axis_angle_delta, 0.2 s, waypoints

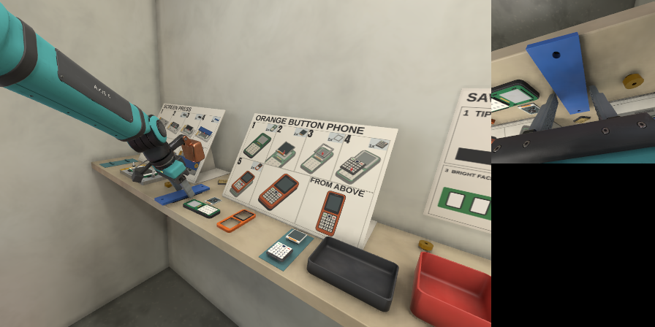R 550 5 18, 46 -20 -87, 40 92 0, 56. Camera -39 -373 319, 92 28 -28, 30 -95 5

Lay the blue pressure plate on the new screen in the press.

rotation: -0.20 -0.89 0.42 0.1; gripper: 1.6
